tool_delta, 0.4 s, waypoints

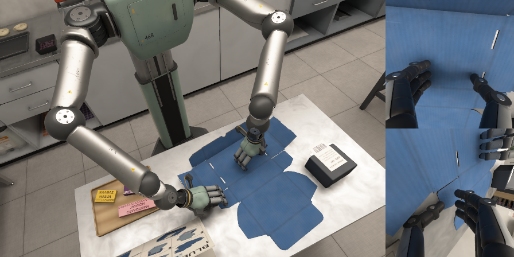R 1 839 288, 68 71 16, 67 -70 26, 19, tips 0 -19 144, 23 18 147, 0 18 147, -23 18 147. L 147 847 463, -1 100 -1, 85 1 52, 77, tips 0 50 145, 23 -45 146, 0 -44 146, -23 -45 146. Base. Camera 867, -9 80 60, 99 11 0

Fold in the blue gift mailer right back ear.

R501515498499501500504t500497502i500500499m500499500r500499500 L501500513499500499506t500498501i500494502m500492500r500495500 B500500501
